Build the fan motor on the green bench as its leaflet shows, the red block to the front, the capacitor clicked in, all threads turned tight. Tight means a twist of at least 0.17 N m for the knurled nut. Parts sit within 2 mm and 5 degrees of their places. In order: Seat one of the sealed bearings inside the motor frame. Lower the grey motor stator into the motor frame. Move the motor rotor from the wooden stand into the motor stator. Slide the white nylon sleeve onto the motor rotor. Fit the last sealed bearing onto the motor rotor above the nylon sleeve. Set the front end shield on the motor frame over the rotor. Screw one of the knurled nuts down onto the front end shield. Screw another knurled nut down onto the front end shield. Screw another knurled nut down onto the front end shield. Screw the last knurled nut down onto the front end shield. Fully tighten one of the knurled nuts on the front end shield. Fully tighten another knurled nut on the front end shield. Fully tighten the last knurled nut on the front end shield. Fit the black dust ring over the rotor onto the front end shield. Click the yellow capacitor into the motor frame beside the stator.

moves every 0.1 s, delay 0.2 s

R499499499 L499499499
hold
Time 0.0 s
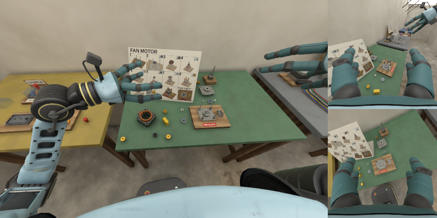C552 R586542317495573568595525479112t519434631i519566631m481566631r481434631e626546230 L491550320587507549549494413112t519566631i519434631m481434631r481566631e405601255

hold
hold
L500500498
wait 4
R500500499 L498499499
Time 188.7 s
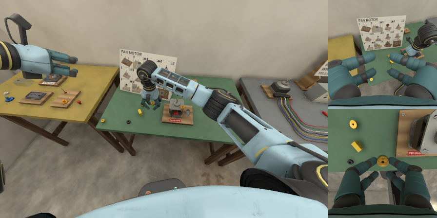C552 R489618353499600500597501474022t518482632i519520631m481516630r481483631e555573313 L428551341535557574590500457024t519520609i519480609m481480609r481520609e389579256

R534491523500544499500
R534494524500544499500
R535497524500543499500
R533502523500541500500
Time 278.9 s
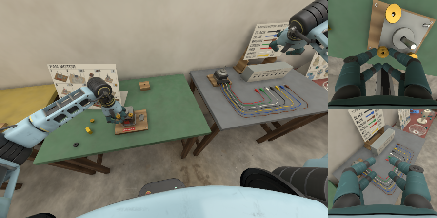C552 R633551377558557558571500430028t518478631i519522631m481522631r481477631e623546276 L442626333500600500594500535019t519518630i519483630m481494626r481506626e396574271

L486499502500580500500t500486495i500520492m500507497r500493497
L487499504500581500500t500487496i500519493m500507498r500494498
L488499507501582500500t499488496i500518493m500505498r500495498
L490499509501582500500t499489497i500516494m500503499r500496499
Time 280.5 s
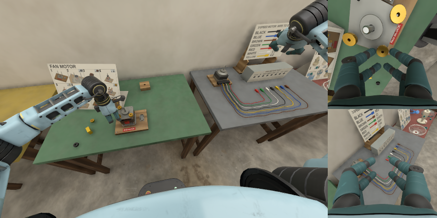C552 R633551377558557558571500430028t518478631i519522631m481522631r481477631e624546276 L436626334500600500555500417027t518522631i519478631m481490627r481510628e393569271

L503499496501470500500t500501500
L505499495500457499500m500496501r500504501
L508499494500441499500
L511500495500428500500m500498501
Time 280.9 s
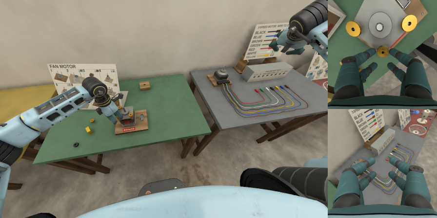C552 R633551377558557558571500430028t518478631i519522631m481522631r481477631e624546276 L438626333500600500583500444028t519522631i519478631m481480630r481520631e393570270

L512500497500423500500
L510500499500429500500
L509500501500441500500
L505499501500461500500
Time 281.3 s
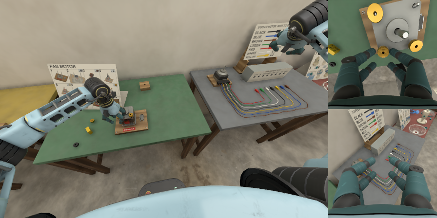C552 R633551377558557558571500430028t518478631i519522631m481522631r481477631e624546276 L441626332500600500600500508028t519522631i519478631m481478631r481521631e394572271

hold
L501500499500491500500
hold
hold
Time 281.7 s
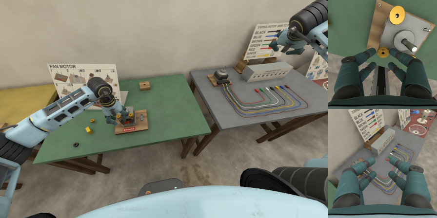C552 R633551377558557558571500430028t518478631i519522631m481522631r481477631e624546276 L442626333500600500588500548028t519522631i519478631m481478631r481522631e396574272

hold
Lt500496500i500504500m500505500r500496500
L498499499500504500500
L496499498500517500500t500496500i500504500
L494500497500533500500t500494498i500511496m500510496r500490497
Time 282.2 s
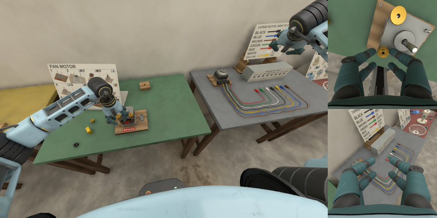C552 R633551377558557558571500430028t518478631i519522631m481522631r481477631e624546276 L443626333500600500587500550025t519521631i519480631m481479631r481520631e396574272

L491500497500552500500t500486494i500522490m500521490r500479491
L488500498500566500500t500481491i500528485m500527485r500474486
L487499500500575499500t500484493i500525488m500518491r500482491
L487499502500579499500t500483494m500512495r500488494
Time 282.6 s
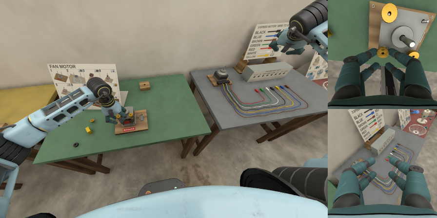C552 R633551377558557558571500430028t518478631i519522631m481522631r481477631e623546276 L441626333500600500597500524020t519519630i519483631m481489628r481511629e395573271

L487499504500581499500t500484494i500524489m500511495r500489495
L489499507501582500500
L491499509501582500500t500485495i500522491m500510496r500490496
L493499510501581500500t500486495i500520491m500508496r500492496
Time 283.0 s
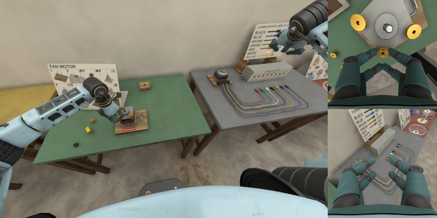C552 R633551377558557558571500430028t518478631i519522631m481522631r481477631e624546276 L437626334500600500577499436019t519518630i519484630m481495626r481506627e393569271

L495499510500574500500t500487496i500519493m500507497r500493497
L497499508500560500500t500491497i500514495m500504498r500495498
L498499502500525500500t500497499i500505498m500502499r500498499
L498499496500488500500t500501500i500499500m500499500r500501500
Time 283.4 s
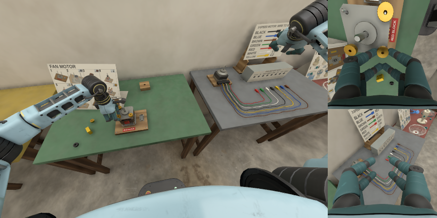C552 R633551377558557558571500430028t518478631i519522631m481522631r481477631e623546276 L436626337500600500513500401019t519518630i519483630m481495627r481506627e394568272

L499499491500455500500t500503500i500497500m500497500r500503500
L501499488500435500500t500504500m500497500r500503500
L504499487500424500500
L507499488500420500500t499500500
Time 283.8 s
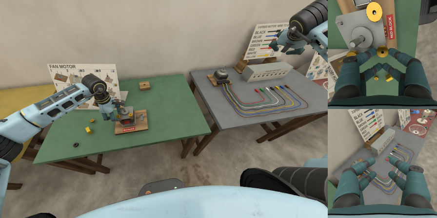C552 R633551377558557558571500430028t518478631i519522631m481522631r481477631e624546276 L435626336500600500514500401024t519520630i519480631m481492627r481508628e394568272

L509500490500419500500i500499500m500492502r500508502
L511500492500418500500m500490503r500510503
L511500495500418500500t500500501i500499500m500489503r500510503
L512500497500419500500t500497501i500504500m500496503r500503502
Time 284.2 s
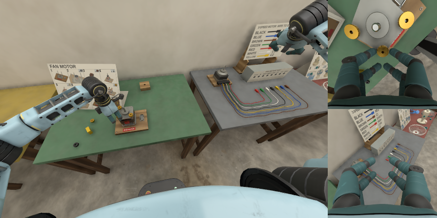C552 R633551377558557558571500430028t518478631i519522631m481522631r481477631e624546276 L437626334500600500577500437026t519522630i519480631m481490627r481511628e393570271

L511499500500424500500i500504500
L510500501500436500500t500497499i500506498m500505499r500495499
L503500500500471500500t500489495i500518493m500518493r500482493
L497500498501510500500t500481491i500528486m500528485r500472486
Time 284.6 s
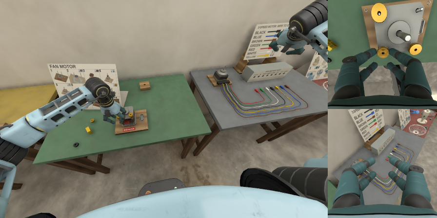C552 R633551377558557558571500430028t518478631i519522631m481522631r481477631e624546276 L441626333500600500598500518023t518520631i519481631m481481631r481518631e395572271

L492500496501545500500t500483492i500526487m500522488r500477488
L489499497501565500500t500482493m500515492r500485492
L487499499500575500500t500484494i500524489m500512494r500488494
L486499502500580500500m500512495
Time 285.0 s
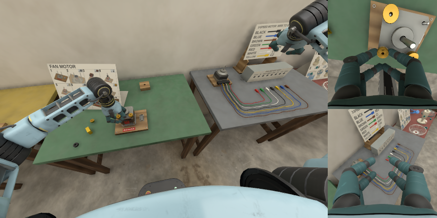C552 R633551377558557558571500430028t518478631i519522631m481522631r481477631e623546276 L442626333500600500596500527019t518518630i519483630m481495626r481505626e395573271

L487499504500581500500t500485495i500523490m500511495r500489495
L488499506500582500500i500522491m500510495r500490495
L490499508500582500500t500486496i500520492m500509496r500491496
L493499510500581500500t500488496i500518493m500507497r500493497
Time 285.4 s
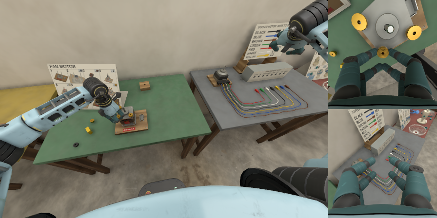C552 R633551377558557558571500430028t518478631i519522631m481522631r481477631e624546276 L437626334500600500579500439019t519518630i519484630m481494627r481506627e393569271

L495499510500576500500t500490497i500516494m500505498r500495498
L497499508501563500500t500493498i500511496m500503499r500497499
L498499503501528500500t500498500i500504499m500501500r500499500
L498499497500490500500t500501500i500499500m500499500r500501500
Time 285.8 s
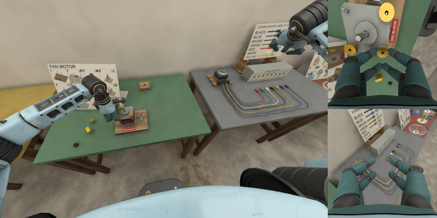C552 R633551377558557558571500430028t518478631i519522631m481522631r481477631e623546276 L436626337500600500507500400019t519518630i519483631m481494627r481506627e394567272

L499499491500456500500t500503500i500497500m500497500r500503500
L500500489500438500500t500504500i500497500m500497500r500503500
L502500489500441500500
L503500492500452500500t499500500i500499500m500493501r500506501
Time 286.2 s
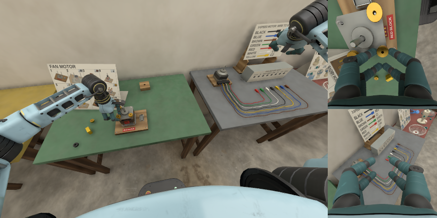C552 R633551377558557558571500430028t518478631i519522631m481522631r481477631e623546276 L435626337500600500506500400023t519520631i519481631m481492628r481508628e394568272

L503500494500463500500m500491502r500509502
L503500495500469500500t500499500i500499500m500490502r500510502
L502499495500472500500m500492502r500508502
L503499495500470499500t500501500r500506502
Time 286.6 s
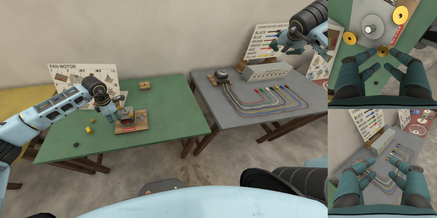C552 R633551377558557558571500430028t518478631i519522631m481522631r481477631e624546276 L437626334500600500562500422027t518522631i519479631m481485629r481515629e393569271

L505499495500457499500m500497501
L508500495500441500500m500498501
L511500496500428500500
L512500497500423500500t500495500i500505500m500504500r500496500
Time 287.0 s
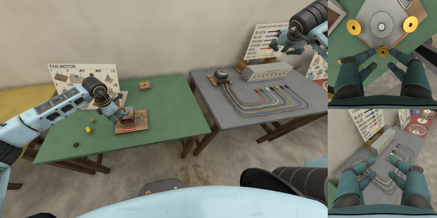C552 R633551377558557558571500430028t518478631i519522631m481522631r481477631e624546276 L438626333500600500583500444028t519522631i519478631m481479630r481521631e393570270

L511499500500426500500m500504500
L509500501500437500500t500498500i500502500m500501500r500498500
L503500500500471500500t500494498i500510497m500510497r500490497
L497500498500510500500t500487494i500521491m500520491r500480491
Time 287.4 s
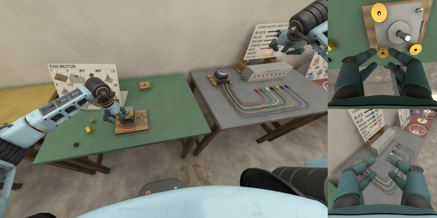C552 R633551377558557558571500430028t518478631i519522631m481522631r481477631e623546276 L442626333500600500596500527022t518519631i519481631m481481631r481519631e395573272

L492500496500544500500t500482492i500527486m500526487r500474487
L488499497501565500500i500525488m500519490r500481490
L487499499501575500500m500512494r500488494
L486499502501580500500t500484494i500523489m500511495r500489495
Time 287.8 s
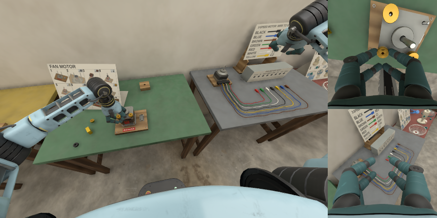C552 R633551377558557558571500430028t518478631i519522631m481522631r481477631e623546276 L441626333500600500598500519019t519518630i519483630m481494626r481506626e395572271

L487499504500582500500i500523490m500510496
L488499507500582500500t500485495i500522491r500490496
L490499508500582500500i500521491m500509496r500491496
L493499510500581500500t500487496i500520492m500508497r500492497
